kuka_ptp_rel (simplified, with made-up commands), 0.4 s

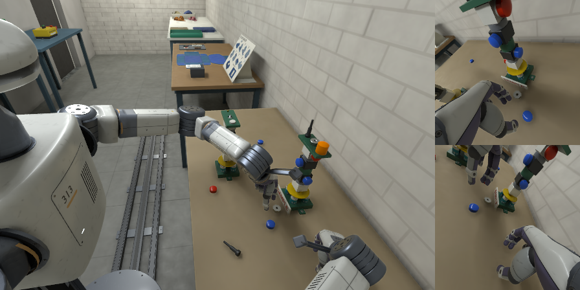R joints 75 23 -76 55 94 -57 -36, 705 -99 47, 0 0 -100, 50 86 0, 44, tips 15 17 124, 24 76 125, 6 76 126, -10 40 66, -22 39 60. L joints 77 23 -79 90 49 -101 120, 615 84 93, 5 -23 -97, -58 -80 16, 43, tips 15 -18 125, 24 -76 125, 7 -76 125, -10 -40 66, -22 -39 60. Torso joints 576. Base. Camera 354 -366 669, 15 80 -59, 99 -16 3

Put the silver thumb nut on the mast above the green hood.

R: PTP_REL {A1 -0.09, A2 -0.01, A3 -0.02, A4 -0.02, A5 -0.02, A6 0.09, A7 -0.04}
R: GRIP(43.7)
L: PTP_REL {A1 1.34, A2 -8.55, A3 -2.31, A4 -17.94, A5 0.02, A6 -5.66, A7 3.77}
L: GRIP(42.3)
SET_torso({t1 1.2})
